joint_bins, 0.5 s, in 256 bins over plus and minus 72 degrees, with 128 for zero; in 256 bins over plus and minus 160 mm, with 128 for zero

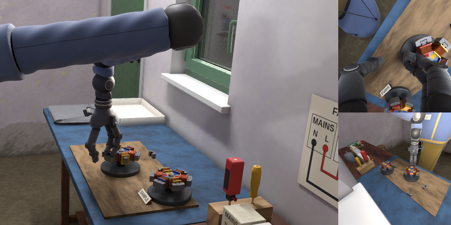R joints 104 16 -108 127 -70 0 165, 529 42 106, 3 2 -100, 82 57 4, 57, tips 0 -40 176, 15 39 177, -15 39 177. Torso joints 641. Base. Camera 142 -1367 690, 40 88 -27, 92 -39 8

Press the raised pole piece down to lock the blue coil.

127 128 127 128 128 127 128 98 128 128 128 128 128 129 128 130 129 128 128 128 128
